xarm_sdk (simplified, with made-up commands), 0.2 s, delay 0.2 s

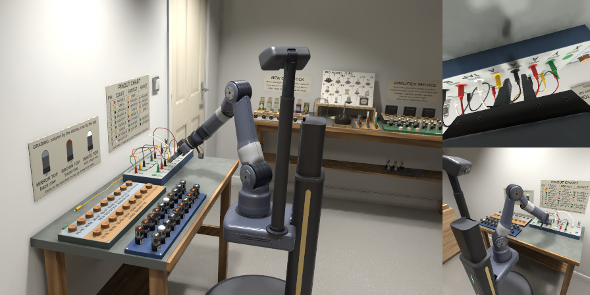R 523 -212 84, 73 11 -68, -11 99 4, 24. Base. Camera -168 1675 767, 21 -93 -29, -97 -23 3
arm.set_servo_cartesian([523.0, -212.2, 84.1, 176.9, 47.4, -175.8])
arm.set_gripper_position(185)
base.move(0.0, 0.0, 0.0)

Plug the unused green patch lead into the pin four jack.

arm.set_servo_cartesian([504.8, -214.2, 102.3, 165.7, 38.2, -193.8])
arm.set_gripper_position(224)
